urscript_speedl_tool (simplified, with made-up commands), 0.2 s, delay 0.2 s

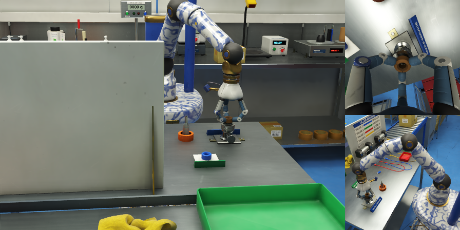R 215 472 1337, 0 100 0, 81 0 59, 28, tips 0 -22 132, 19 12 132, -19 10 131. Base. Camera 1400, 0 32 95, 100 -1 0

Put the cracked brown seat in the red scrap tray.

speedl(in_tool([0.044, -0.128, -0.075, 0.26, -0.40, 0.00]), a=5)
rq_move(231)
set_thumb([0.000, -0.021, 0.019])
set_index([0.025, 0.010, 0.031])
set_middle([-0.023, 0.016, 0.030])
set_base([0.000, 0.000, 0.00])
